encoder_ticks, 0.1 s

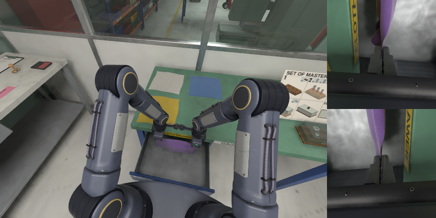R joints -21 55 -12 107 -22 25 -54, 432 -98 838, 0 0 -100, 100 -3 0, 2. L joints -17 55 -8 106 -30 27 -51, 437 100 838, 0 0 -100, -100 2 0, 2. Torso joints 576. Base. Head 10 50. Camera 49 13 1586, 63 11 -77, 17 -98 0
1807,2674,1906,3262,1794,2334,1432,2,1853,2670,1959,3253,1703,2355,1469,2,576,0,0,2048,2161,2617

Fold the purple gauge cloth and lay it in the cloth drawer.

1813,2683,1909,3257,1793,2336,1427,0,1832,2678,1929,3255,1747,2339,1434,0,576,0,0,2048,2161,2617
